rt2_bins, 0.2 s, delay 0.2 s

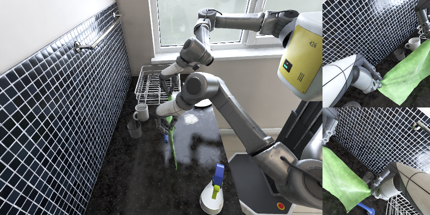R 683 7 1155, 5 1 -100, 99 14 5, 0, tips 17 42 135, 26 54 136, 3 51 134, -11 50 131. L 682 243 1156, 0 0 -100, -99 14 -1, 0, tips 17 -41 135, 26 -54 136, 8 -54 137, -11 -51 132. Camera 650 690 1633, 9 -76 -64, -100 -5 -8

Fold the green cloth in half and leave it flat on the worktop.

0 128 128 128 128 128 128 255 128 128 128 128 128 128 128 128 128 128 128 128 128 128 128 128 128 128 255 128 128 128 128 128 128 128 128 128 128 128 128
